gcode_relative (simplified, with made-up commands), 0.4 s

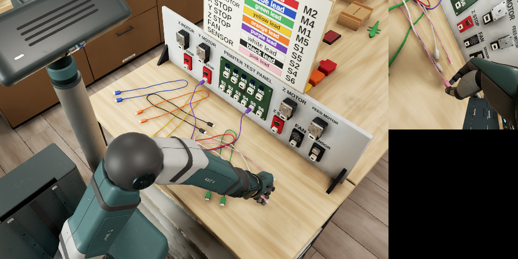R 230 506 35, 32 3 -95, -9 100 0, 1, tips 15 35 124, 16 59 125, 7 44 65. Base. Camera 420 3 1009, -43 44 -78, 72 69 -1

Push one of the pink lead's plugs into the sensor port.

G91 G1 X1.7 Y-3.5 Z-20.5 A-0.4 B-0.1 C-0.3 S0.0
